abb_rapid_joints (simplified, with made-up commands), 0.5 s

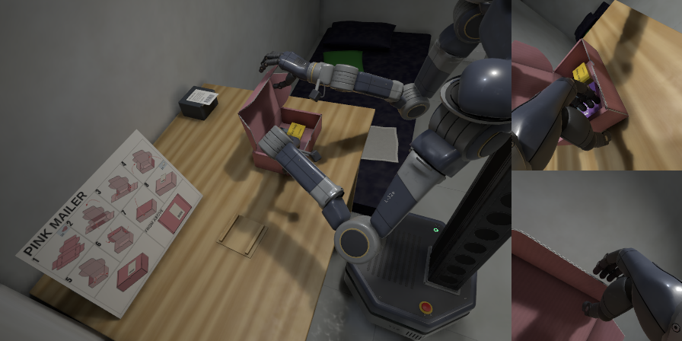R joints -6 21 -29 102 -51 -51 50, 600 -46 1036, 80 -5 -60, 59 -4 80, 52, tips 15 13 124, 21 80 125, 4 80 125, -12 81 122, -27 83 109. L joints 48 46 -71 88 73 -77 -63, 481 120 843, 14 0 -99, -4 100 -1, 52, tips 15 -13 125, 21 -80 126, 4 -80 125, -12 -81 121, -27 -83 109. Torso joints 566. Base. Camera 200 736 1613, 37 -54 -76, -90 -42 -14
T_ROB_R: MoveAbsJ [-6.4,21.5,-28.9,101.7,-50.5,-50.6,50.5], v10, fine, tool0;
T_ROB_R: g_MoveTo 51.8;
T_ROB_R: Set_thumb [15.2,13.4,124.4];
T_ROB_R: Set_index [21.2,80.1,125.1];
T_ROB_R: Set_middle [3.8,80.3,125.4];
T_ROB_R: Set_ring [-12.3,81.2,121.7];
T_ROB_R: Set_little [-27.1,82.9,109.3];
T_ROB_L: MoveAbsJ [47.7,46.1,-71.0,87.9,73.1,-76.9,-63.2], v10, fine, tool0;
T_ROB_L: g_MoveTo 51.9;
T_ROB_L: Set_thumb [14.8,-13.4,124.6];
T_ROB_L: Set_index [20.9,-80.3,125.7];
T_ROB_L: Set_middle [4.3,-80.2,125.3];
T_ROB_L: Set_ring [-12.3,-80.7,121.4];
T_ROB_L: Set_little [-27.3,-82.7,109.4];
Set_torso [566.3];
Set_base [0.0,0.0,0.0];

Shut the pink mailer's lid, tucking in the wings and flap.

T_ROB_R: MoveAbsJ [-9.4,42.5,-19.3,110.3,-12.4,-95.2,20.9], v200, fine, tool0;
T_ROB_R: Set_thumb [15.2,13.5,124.4];
T_ROB_R: Set_index [21.3,80.9,125.3];
T_ROB_R: Set_middle [3.6,81.1,125.5];
T_ROB_R: Set_ring [-12.3,81.6,121.8];
T_ROB_R: Set_little [-27.2,83.4,109.2];
T_ROB_L: MoveAbsJ [47.8,50.2,-66.2,93.0,75.3,-81.2,-55.3], v150, fine, tool0;
T_ROB_L: g_MoveTo 51.8;
T_ROB_L: Set_thumb [14.9,-13.5,124.6];
T_ROB_L: Set_index [20.9,-80.5,125.7];
T_ROB_L: Set_middle [4.4,-80.1,125.3];
T_ROB_L: Set_ring [-12.3,-80.5,121.4];
T_ROB_L: Set_little [-27.6,-82.2,108.7];
Set_base [-0.1,0.2,0.0];
